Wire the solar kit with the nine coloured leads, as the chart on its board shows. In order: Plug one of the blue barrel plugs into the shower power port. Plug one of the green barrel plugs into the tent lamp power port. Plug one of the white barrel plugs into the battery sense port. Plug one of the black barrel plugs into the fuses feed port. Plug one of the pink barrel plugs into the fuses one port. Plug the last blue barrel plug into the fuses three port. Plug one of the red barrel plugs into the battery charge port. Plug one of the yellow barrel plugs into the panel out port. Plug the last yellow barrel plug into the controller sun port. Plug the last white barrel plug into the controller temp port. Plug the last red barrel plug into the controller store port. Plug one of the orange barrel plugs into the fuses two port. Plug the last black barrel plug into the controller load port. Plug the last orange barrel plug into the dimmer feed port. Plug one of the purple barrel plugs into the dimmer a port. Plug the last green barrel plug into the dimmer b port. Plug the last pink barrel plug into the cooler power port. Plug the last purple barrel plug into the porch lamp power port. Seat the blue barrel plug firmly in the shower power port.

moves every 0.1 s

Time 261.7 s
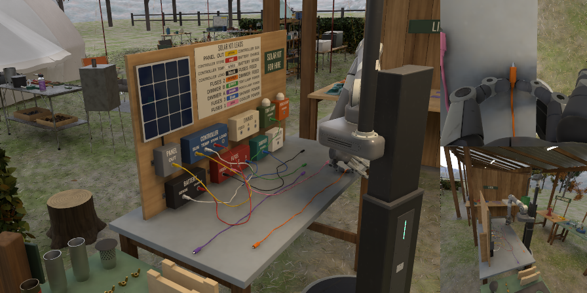C520 R648712731534590527577490437009t500482658i530625657m500514660r470625657e666563732

R500501500t500503500m500495500
Rt500504500m500495500
Rt500501499i500499501m500495497r500499501
Rt500506496i500494505m500487492r500495504
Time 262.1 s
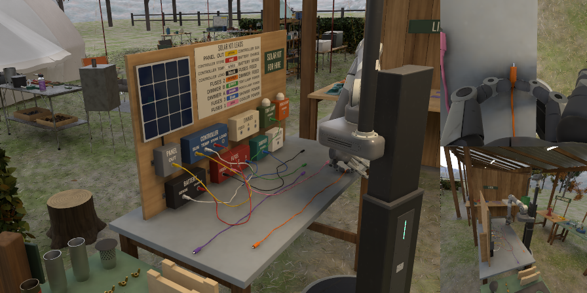C520 R648712731534590527577490436005t500483658i530624657m500512661r470625657e666563732

Rt500511493i500493506m500480486r500493506
Rt500512492i500493506m500479485r500493506
Rt500514492i500492506m500477485r500492506
Ri500492506r500492506
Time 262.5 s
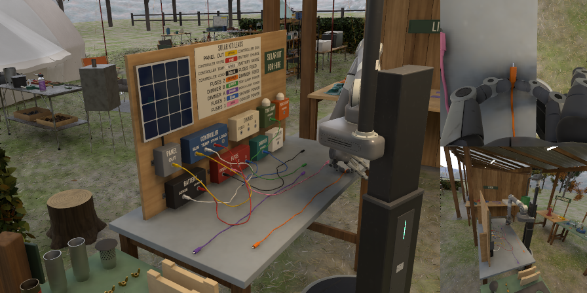C520 R648712731534590527577490436005t500483658i530617664m500512661r470617663e666563732

R500502500i500492506r500492506
Ri500492505r500492505
Ri500492505r500492505
Rr500493504
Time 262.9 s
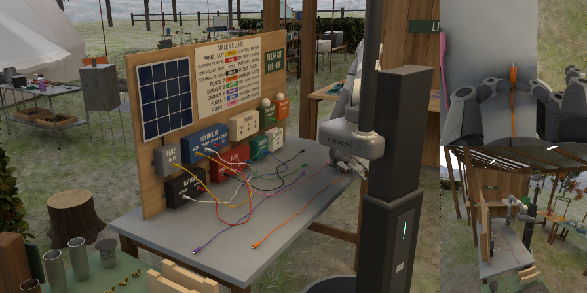C520 R648712731534590527577490436005t500483658i530606671m500512661r470607670e666563732

Ri500494503r500493504
hold
R500501500i500495502r500495503
Ri500495502r500496502
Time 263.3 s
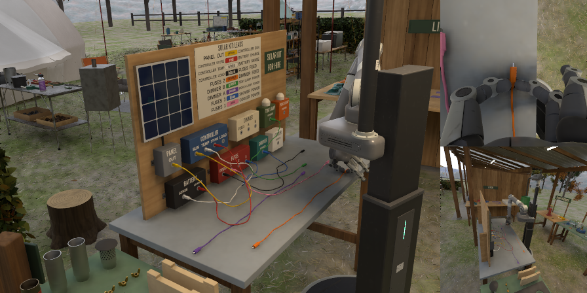C520 R648712731534590527577490436005t500483658i530601674m500512661r470601674e666563732

Ri500495502
hold
hold
R499495501i500498501m500477484r500498500
R497487503
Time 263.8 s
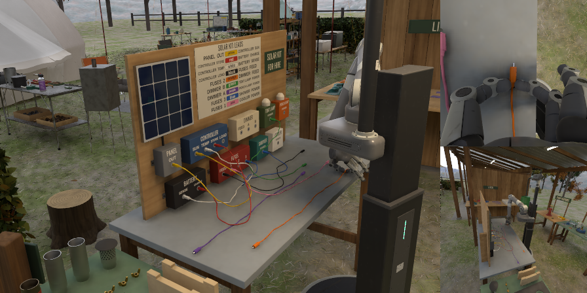C520 R648712730534590527577490436005t500483658i530596676m500512661r470597676e666562732

R492479505499498499500t500510494i500498501m500482488r500497501
R484473506497494497500t500507497i500497501m500487492r500496502e481471494
R472471504495490495500t500506497i500498501m500488493r500497501e469472496
R462473501494487494500t500508496i500499500m500486491r500499500e459475498
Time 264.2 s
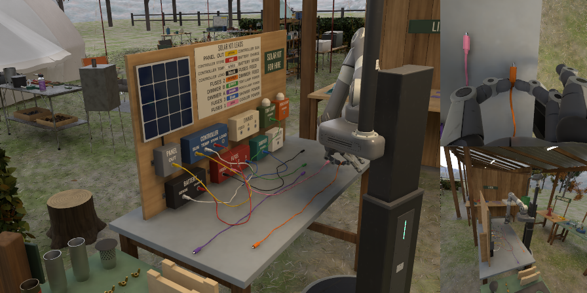C520 R641701733535590526581484444005t500483658i530593677m500512661r470593677e657550729

R455478497494485494500t500509495i500501500m500484490r500501499e456480499
R452482495493484495500t500511494m500482489e459486498
R453485495493483496500t500512493m500480487e465490497
R454488494493483498500t500513492i500501500m500479485r500501500e471493497
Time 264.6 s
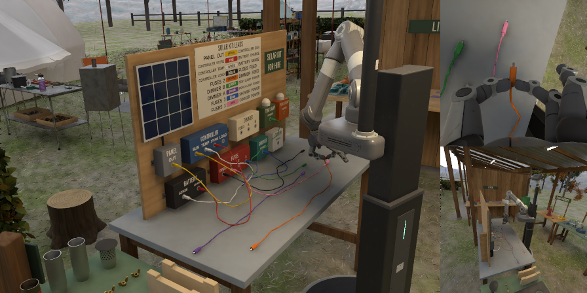C520 R621692730536589526591473468005t500483659i530594677m500511661r470594676e639543728

R454489494493483499500t500514491m500478484e477494497
R454489494494483500500m500478485e482495497
R455489493495483502500e487496497
R456489493495482503500e492496498
